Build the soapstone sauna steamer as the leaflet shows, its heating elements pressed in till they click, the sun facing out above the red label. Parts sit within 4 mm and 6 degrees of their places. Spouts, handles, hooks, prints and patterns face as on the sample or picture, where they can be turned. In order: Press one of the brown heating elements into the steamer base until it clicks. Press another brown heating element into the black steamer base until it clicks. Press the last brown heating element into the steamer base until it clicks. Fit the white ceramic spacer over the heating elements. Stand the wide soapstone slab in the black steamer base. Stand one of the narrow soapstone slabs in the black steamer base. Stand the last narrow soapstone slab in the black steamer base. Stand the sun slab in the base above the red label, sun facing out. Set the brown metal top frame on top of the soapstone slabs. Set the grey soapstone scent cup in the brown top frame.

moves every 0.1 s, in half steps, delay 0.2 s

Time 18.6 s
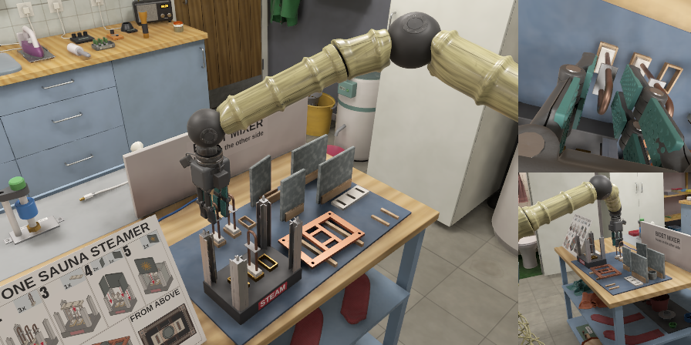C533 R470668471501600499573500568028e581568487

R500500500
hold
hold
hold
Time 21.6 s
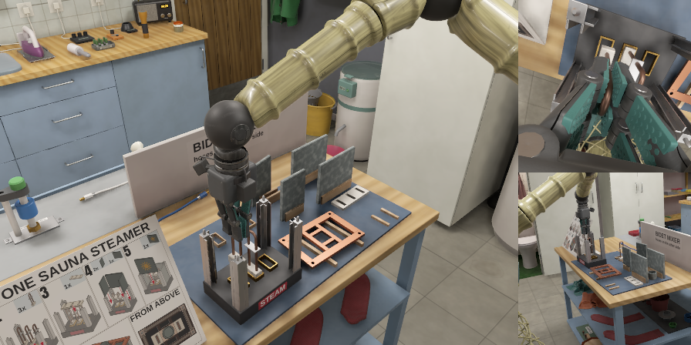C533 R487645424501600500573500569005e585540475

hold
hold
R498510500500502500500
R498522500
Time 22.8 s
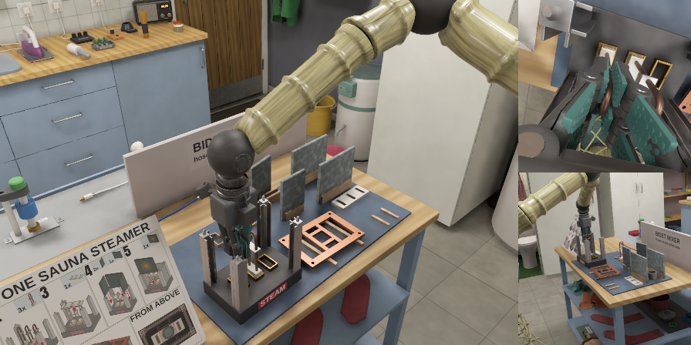C533 R487658424501600499573500568005e581546476

R500522500
R500526500
R500528500
hold
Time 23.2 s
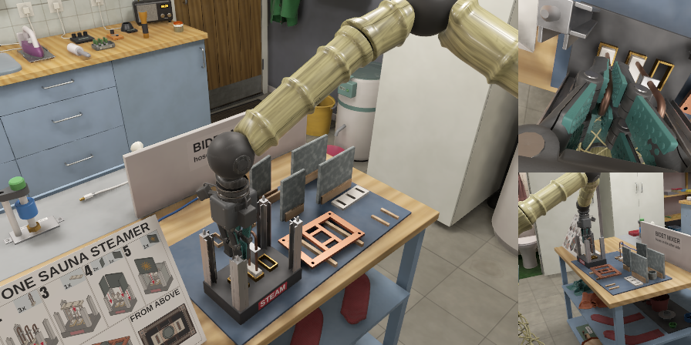C533 R487658424501600499573500568005e581547476

hold
R500518500
R500510500
R500502500
R500494500
hold
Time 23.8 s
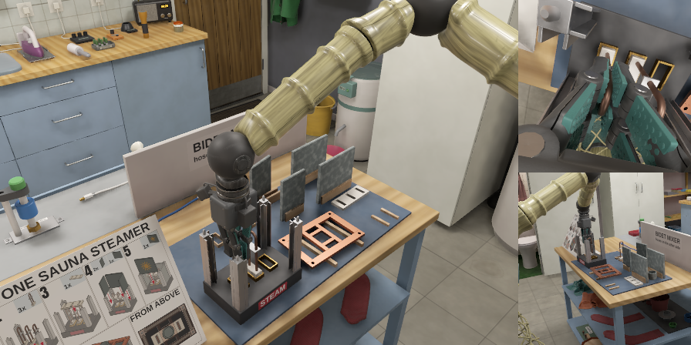C533 R487658424500600499573501568005e581547476

hold
R500496500500500500516
R500498500
hold
hold
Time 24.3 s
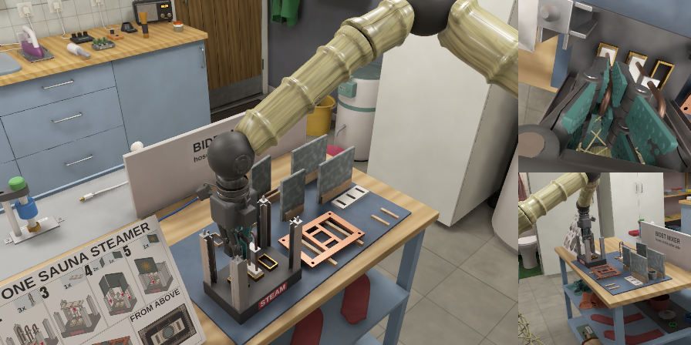C533 R487658424500600499573501568006e581547476

hold
hold
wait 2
R500484498
R500466498
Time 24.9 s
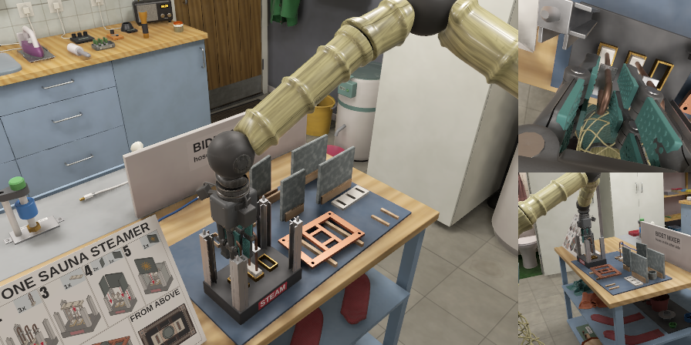C533 R487658424500600499573501568022e581547476

R500450500
R500446502500500500506
R499452510
R498466524
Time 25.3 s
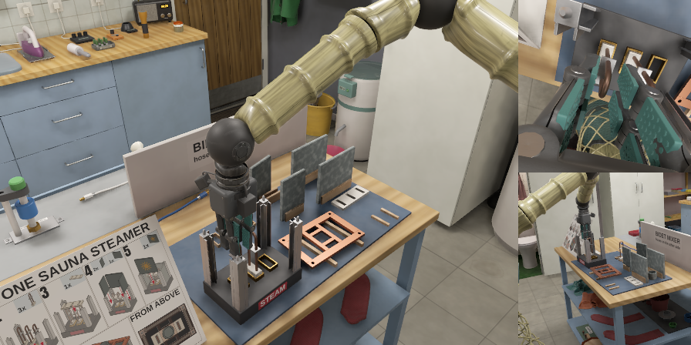C533 R486650424500600499573501568022e583544476

R493478546
R489490567
R487500585
R486510595
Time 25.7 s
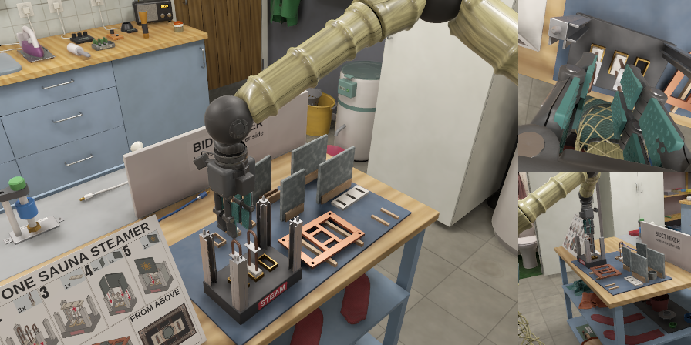C533 R486643432500600499573501568028e587541478

R486516597502502500500
R486520597
R486520597
R488524595
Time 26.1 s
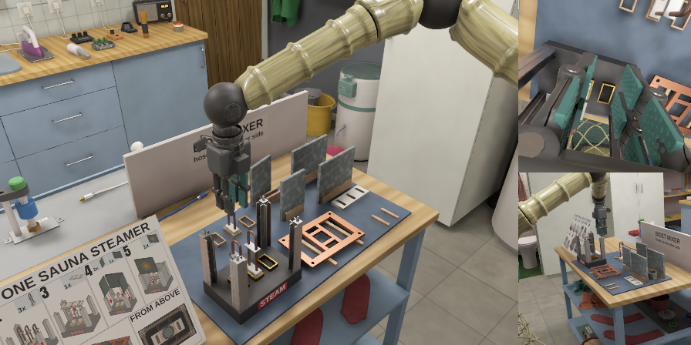C533 R483645453501600499574500568028e590546485

R487524585
R489520571
R493514552
R496510536
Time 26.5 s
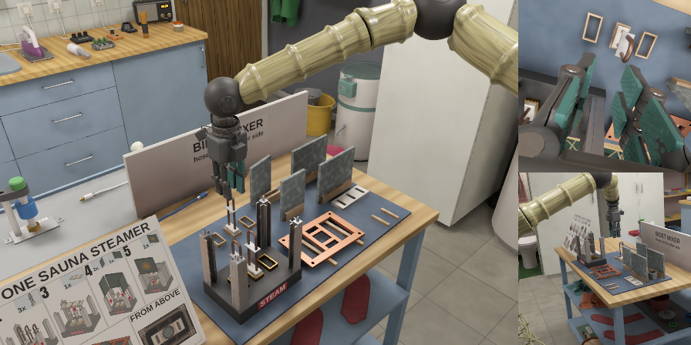C533 R481651473501600499574500568028e592554491

R498506518
hold
hold
hold
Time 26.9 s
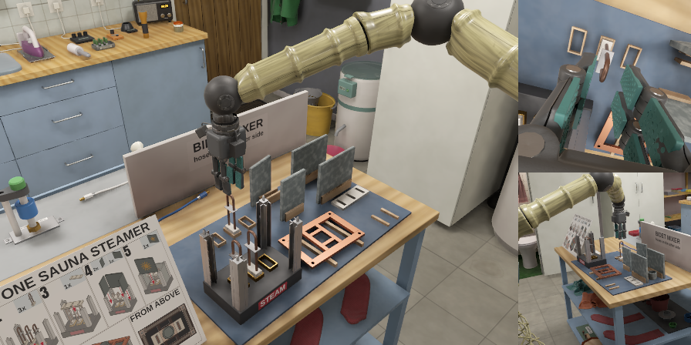C533 R480653480500600499574500568028e593557494

R500512500
R500526500500500498500
R500540498
R500546498
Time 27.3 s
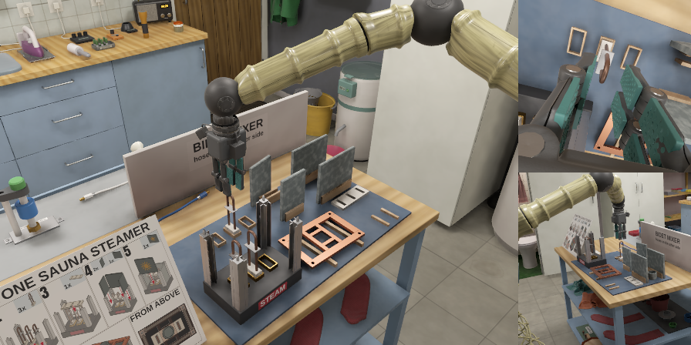C533 R480655480501600499574500568028e593557494

R500546498
R500540500
R500530500
R500520498
